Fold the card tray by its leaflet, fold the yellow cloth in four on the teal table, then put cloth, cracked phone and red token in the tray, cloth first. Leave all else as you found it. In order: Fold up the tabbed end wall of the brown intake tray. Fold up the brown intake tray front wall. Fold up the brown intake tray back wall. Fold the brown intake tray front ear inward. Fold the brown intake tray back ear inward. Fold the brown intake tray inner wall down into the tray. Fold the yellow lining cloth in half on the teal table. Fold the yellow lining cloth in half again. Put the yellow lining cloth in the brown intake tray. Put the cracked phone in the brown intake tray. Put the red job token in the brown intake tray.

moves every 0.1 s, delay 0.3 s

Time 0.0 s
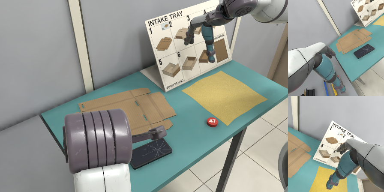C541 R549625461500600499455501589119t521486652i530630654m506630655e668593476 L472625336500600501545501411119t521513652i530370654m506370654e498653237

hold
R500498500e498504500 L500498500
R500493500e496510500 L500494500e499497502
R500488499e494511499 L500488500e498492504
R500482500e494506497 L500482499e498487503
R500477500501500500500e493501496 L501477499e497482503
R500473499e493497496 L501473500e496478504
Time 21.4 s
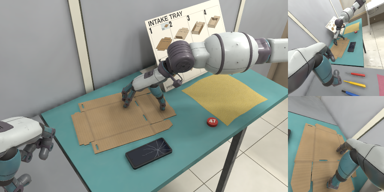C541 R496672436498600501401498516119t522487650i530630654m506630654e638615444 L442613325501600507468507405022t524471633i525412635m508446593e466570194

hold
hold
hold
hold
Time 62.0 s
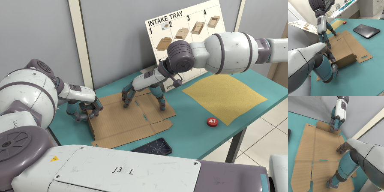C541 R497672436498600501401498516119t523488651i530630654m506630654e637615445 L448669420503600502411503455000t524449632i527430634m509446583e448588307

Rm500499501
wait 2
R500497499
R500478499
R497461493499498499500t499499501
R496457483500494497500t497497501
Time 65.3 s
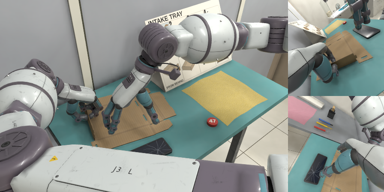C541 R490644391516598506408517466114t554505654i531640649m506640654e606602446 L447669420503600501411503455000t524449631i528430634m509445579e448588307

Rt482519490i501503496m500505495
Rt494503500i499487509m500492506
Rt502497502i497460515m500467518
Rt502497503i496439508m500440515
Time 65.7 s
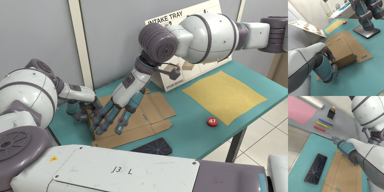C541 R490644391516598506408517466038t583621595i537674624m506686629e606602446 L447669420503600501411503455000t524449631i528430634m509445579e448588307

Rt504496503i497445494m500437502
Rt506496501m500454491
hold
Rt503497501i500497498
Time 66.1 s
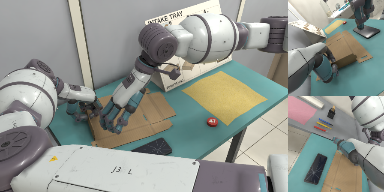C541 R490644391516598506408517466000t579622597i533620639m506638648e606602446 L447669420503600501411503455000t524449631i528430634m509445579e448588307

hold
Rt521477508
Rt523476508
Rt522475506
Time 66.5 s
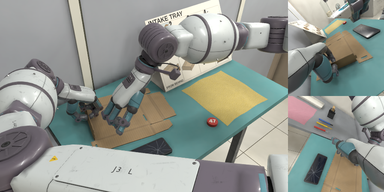C541 R490644391516598506408517466000t584619597i533601630m506606638e606602446 L447669420503600501411503455000t524449631i528430634m509445579e448588307

Rt519473504
Rt515472504
Rt515471502
Rt512470501
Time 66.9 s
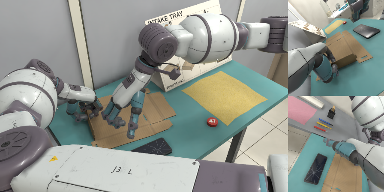C541 R490644391516598506408517466000t607593606i533600630m506606638e606602446 L447669420503600501411503455000t524449631i528430634m509445579e448588307

Rt511469498
Rt508468499
Rt505468497
Rt503468496
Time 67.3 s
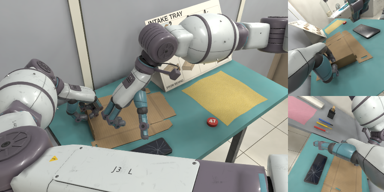C541 R490644391516598506408517466026t626556609i533600630m506606638e606602446 L447669420503600501411503455000t524449631i528430634m509445579e448588307

Rt499469497
Rt499474495
R494503498t497473494 L499504500499500501500
R478509492t496473492 L500497501499500503500
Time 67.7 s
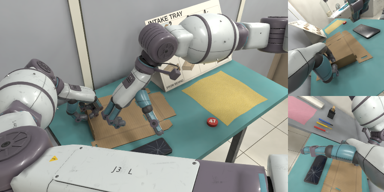C541 R490644391516598506408517466066t633517606i533600630m506606638e606602446 L447669420503600501411503455000t524449631i528430634m509445579e448588307

R462514486t496478493 L501490502498500505500
R455516483t494486498 L501483502498500505500
R455516482t491491505 L502483501498500505500
R457516482t487491509e461503478 L502489500
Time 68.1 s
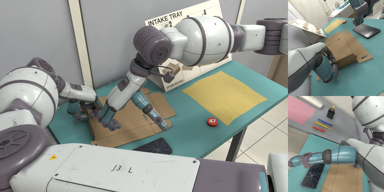C541 R484647389516598506408517466100t629482599i533600630m506606638e603603444 L448668420500600500411500455000t524449632i527430635m509445579e448587307

R463514484t486493512
R478508492t490496508
R492503497 Lt504486492m500499499
hold
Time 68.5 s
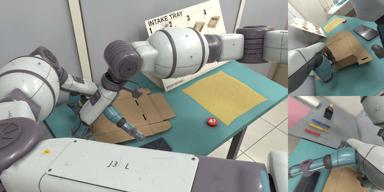C541 R467652382517598506408518466111t620472603i533600630m506606638e585605435 L448663420494600499411494455000t524448632i527430635m509445579e447582306

hold
hold
hold
R500500500 L500500499e499496502
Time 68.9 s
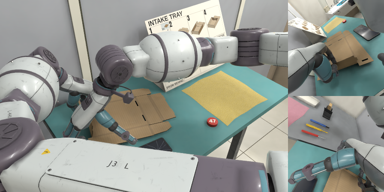C541 R462655380517598506408518466115t610468611i533600630m506606638e580606432 L448663420494600498411494455000t524448632i527430635m509444578e447582306

L501499499
R501499500 L501498499
hold
hold
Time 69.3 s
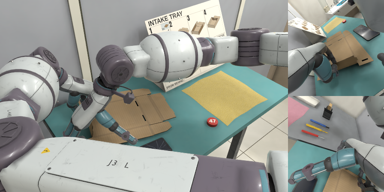C541 R461654380516598506408518466115t610468611i533600630m506606638e580606432 L448663420494600498411494455000t524448632i527430635m509444578e447581306

hold
R494515506500502500500
R490530512500504500500
R491536512
R494532510500502500500
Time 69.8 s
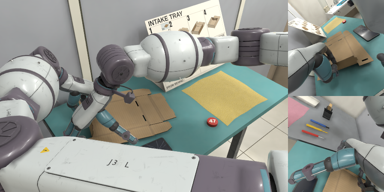C541 R462654380516598506408517466115t610468611i533600630m506606638e581606432 L448662420494600498411494455000t524448632i527430635m509444578e446581306

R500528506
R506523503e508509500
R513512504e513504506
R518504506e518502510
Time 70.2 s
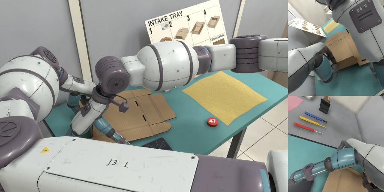C541 R458667385517598505406518470115t610468611i533600630m506606638e580611429 L448662420494600498411494455000t524448632i527430635m509444578e446581306

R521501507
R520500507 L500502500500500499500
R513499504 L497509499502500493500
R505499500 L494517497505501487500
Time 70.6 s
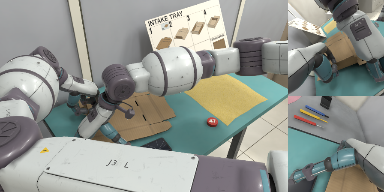C541 R462673386517598505406518470115t610468611i533600630m506606638e585613431 L448662420494600498411494455000t524448632i527430635m509444578e446581306

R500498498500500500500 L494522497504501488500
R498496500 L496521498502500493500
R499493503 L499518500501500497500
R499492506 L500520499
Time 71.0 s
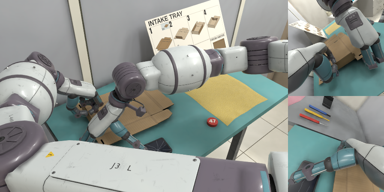C541 R469673388516599505406517470115t610468611i533600630m506606638e591614434 L448664420501600500411501455000t524449632i527430635m509444578e448586306

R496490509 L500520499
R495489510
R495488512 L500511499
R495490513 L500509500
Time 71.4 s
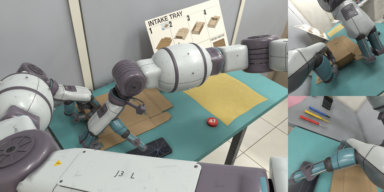C541 R469670389516599505406517470115t610468611i533600630m506606638e591613434 L447669420511599504411512456000t525450631i528430633m509444578e450591308

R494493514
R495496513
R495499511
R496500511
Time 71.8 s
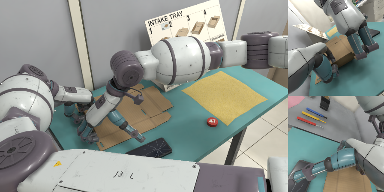C541 R467666393516599505406517470115t610468611i533600630m506606638e590610435 L447669420511599504411512456000t525450632i528430633m509444578e450591308

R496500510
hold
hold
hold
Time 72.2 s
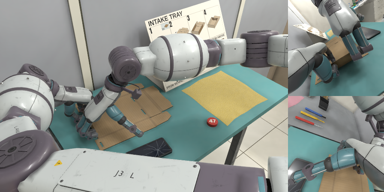C541 R466664396517598505407517469115t610468611i533600630m509605638e589609436 L447669420511599504411512456000t525449632i528430634m509444578e450591308

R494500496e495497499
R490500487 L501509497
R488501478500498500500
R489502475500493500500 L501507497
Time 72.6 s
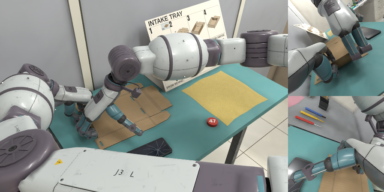C541 R466664397517598505407517468114t610468611i533600630m509605638e589609436 L447670420511599504411512456000t524449632i527430634m509444578e450591308

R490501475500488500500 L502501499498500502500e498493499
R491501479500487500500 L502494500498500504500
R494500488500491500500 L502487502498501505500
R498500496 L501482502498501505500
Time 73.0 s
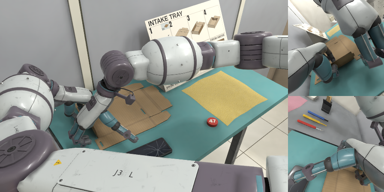C541 R461664388516598506409517463115t610468611i533600630m506605638e584609433 L447670420511599503411512455000t524449632i527430634m509444578e450591308

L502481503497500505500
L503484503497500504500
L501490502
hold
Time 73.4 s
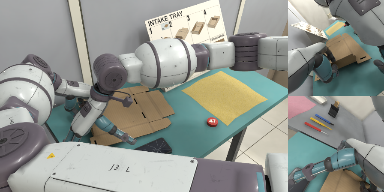C541 R459664384515598508413518453115t610468611i533600630m506605638e579609430 L447665420505600501410505456000t524449632i528431634m509444578e448586307

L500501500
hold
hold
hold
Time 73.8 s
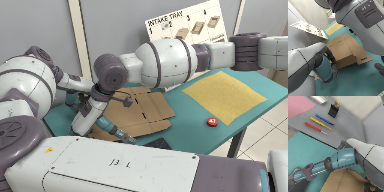C541 R459664384515598508413517453115t610468611i533600630m506605638e579609430 L447661421501600498410500456000t524449632i528431634m509444578e447583308

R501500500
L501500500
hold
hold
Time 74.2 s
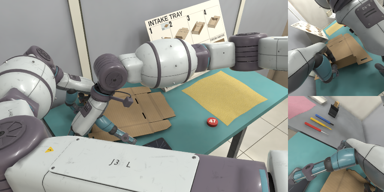C541 R459664384515598508413517453115t610468611i533600630m506605638e579609430 L448660421501600498410500456000t524449632i528431635m509444578e447583308

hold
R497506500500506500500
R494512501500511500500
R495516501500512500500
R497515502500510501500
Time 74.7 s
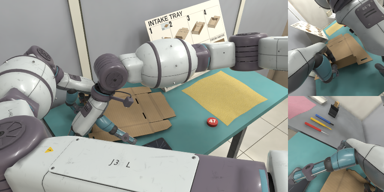C541 R459664384515598508413517453115t610468611i533600630m506605638e579609430 L448660421501600498410500456000t524449632i528431635m509444578e447583308

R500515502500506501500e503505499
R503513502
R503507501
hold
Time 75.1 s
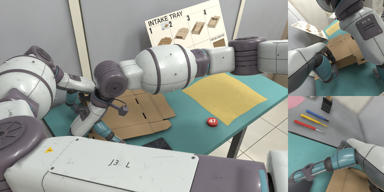C541 R457669384517598506408518466115t610468611i533600630m506605638e579612428 L448660421501600498410500456000t524449632i528431635m509444578e447583308

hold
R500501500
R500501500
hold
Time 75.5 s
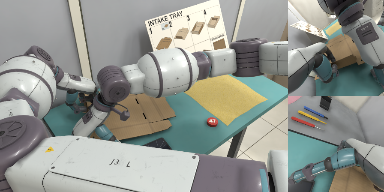C541 R458673385516599505406517469115t610468611i533600630m506605638e581613428 L448660421501600498410500456000t524449632i528431635m509444578e447583308

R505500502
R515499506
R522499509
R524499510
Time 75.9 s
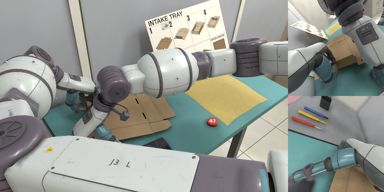C541 R458673385516599505406517469115t610468611i533600630m506605638e581613428 L448660421501600498410500456000t524449632i528431635m509444578e447583308

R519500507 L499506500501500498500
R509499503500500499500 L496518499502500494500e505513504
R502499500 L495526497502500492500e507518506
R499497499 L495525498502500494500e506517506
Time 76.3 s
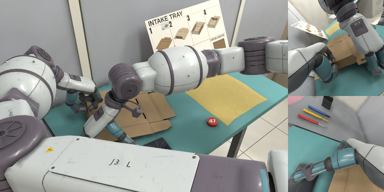C541 R467673388516599505406517469115t610468611i533600630m506605638e588614432 L448660421501600498410501456000t524449632i528431635m509444578e447583308

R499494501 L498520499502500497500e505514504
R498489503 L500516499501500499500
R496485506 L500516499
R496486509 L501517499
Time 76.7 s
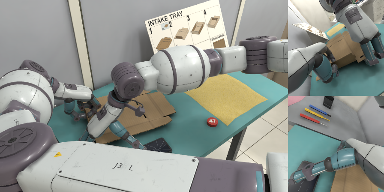C541 R468673388517598505407518469115t610468611i533600630m506606638e590614434 L447668421511599501411511456000t524449631i528430634m509444578e450589310

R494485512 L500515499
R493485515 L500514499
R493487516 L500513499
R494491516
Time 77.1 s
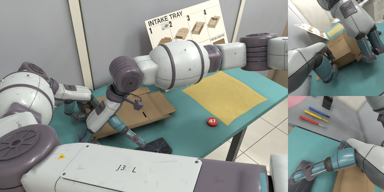C541 R468668390518598506407519469115t610468611i533600630m507607639e589611434 L447669421512599503411512456000t524449631i528430634m509443578e450590310

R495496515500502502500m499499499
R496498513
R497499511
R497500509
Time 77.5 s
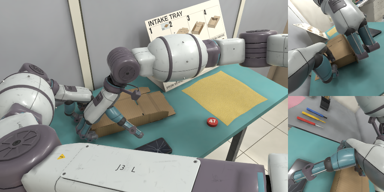C541 R466664395518598505407519468115t610468611i533600630m508606638e588609435 L447670421512599503411512456000t524449631i527430634m509443577e450591311

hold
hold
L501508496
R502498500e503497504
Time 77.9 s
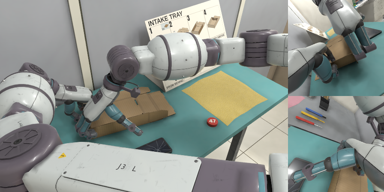C541 R465664397517598505407518467115t610468611i533600630m510606638e589609435 L447670421512599503411512456000t523449631i527430634m509443578e451591311

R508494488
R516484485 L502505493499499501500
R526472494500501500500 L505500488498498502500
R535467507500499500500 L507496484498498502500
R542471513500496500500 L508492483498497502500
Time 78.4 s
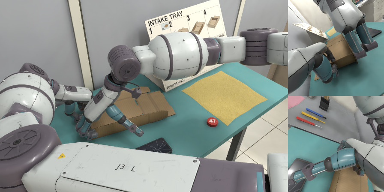C541 R467663395517598506407518468115t610468611i533600630m507606638e589608436 L447670421512599502411511456000t523449632i527431635m509443577e450591311

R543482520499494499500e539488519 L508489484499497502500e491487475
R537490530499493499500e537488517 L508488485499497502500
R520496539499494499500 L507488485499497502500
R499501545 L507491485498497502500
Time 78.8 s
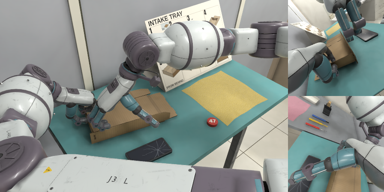C541 R478652394515599506407517468115t610468611i533600630m507606638e601604443 L448669416509600501412508453000t523449632i528430635m509444578e447589301

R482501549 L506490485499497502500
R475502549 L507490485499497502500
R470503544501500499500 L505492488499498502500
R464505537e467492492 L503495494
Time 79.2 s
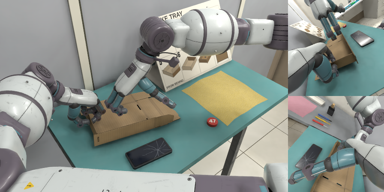C541 R489647410514599507410516459115t610468611i533600630m507605638e612600448 L452664408504600499414503448000t523449632i528431635m509444578e443583291

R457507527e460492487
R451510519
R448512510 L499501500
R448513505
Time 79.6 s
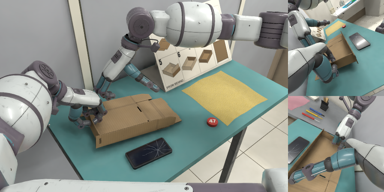C541 R476648429516599506411517459115t610468611i533600630m507605638e602598446 L454660404501600499416500446000t524449632i528431635m509443578e442580285

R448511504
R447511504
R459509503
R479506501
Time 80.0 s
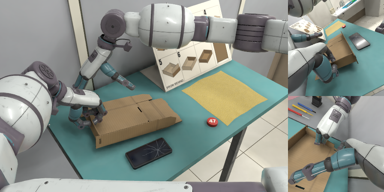C541 R455653435517598505411517459115t610468611i533600630m507605638e580596436 L454661404501600498416500446000t524449632i528431635m509443578e442581285

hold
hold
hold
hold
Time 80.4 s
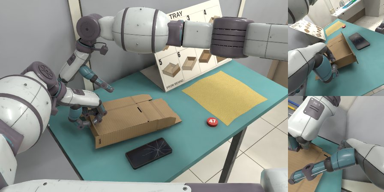C541 R439656436517598506411517459115t610468611i533600630m507605638e561592423 L453661403501600499416500446000t524449632i528431635m509443578e442580285

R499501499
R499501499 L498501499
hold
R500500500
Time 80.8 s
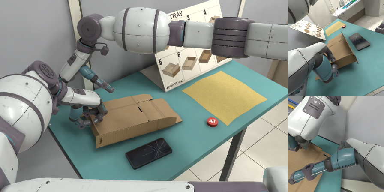C541 R439656436516599507410517459115t610468611i533600630m507605638e562593424 L454661404501600498416500446000t524449632i528431635m509443578e442581285

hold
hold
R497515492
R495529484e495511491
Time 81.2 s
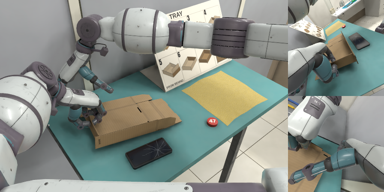C541 R439656436516599507410517459115t610468611i533600630m507605638e562593423 L453661403501600499416500446000t524449632i528431635m509443578e442581285

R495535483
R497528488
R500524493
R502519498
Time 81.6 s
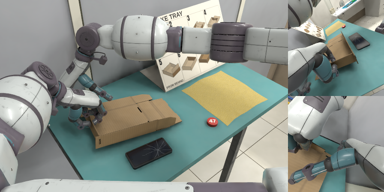C541 R437664432516598507410517459115t610468611i533600630m507605638e560595421 L453661403501600498416500446000t524449632i528431635m509444578e442581285

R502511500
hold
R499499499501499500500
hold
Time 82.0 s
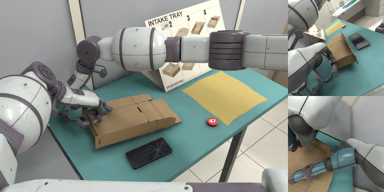C541 R437673430516598507410517459115t610468611i533600630m507605638e559600418 L453661403501600499416500446000t524449632i528431635m509443578e442581285

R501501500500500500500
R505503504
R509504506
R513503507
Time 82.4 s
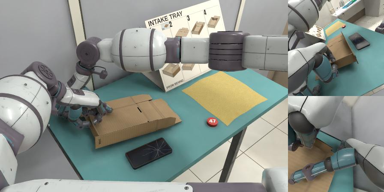C541 R437674429516598508411518459115t610468611i533600630m507605638e559600418 L453661403501600499416500446000t524449632i528431635m509443578e442581285

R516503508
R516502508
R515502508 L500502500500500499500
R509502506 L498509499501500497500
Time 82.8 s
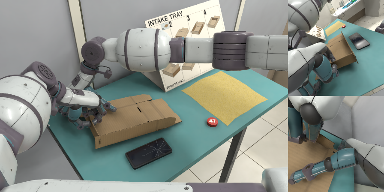C541 R441675432515599508410517459115t610468611i533600630m507605637e563602421 L453661403501600499416500446000t524449632i528431635m509444578e442581285

R503502504 L496518498503500495500e502512500
L496522498503500493500
R500500501 L496522498503500494500
R501497498 L498519500t503483491i503516491
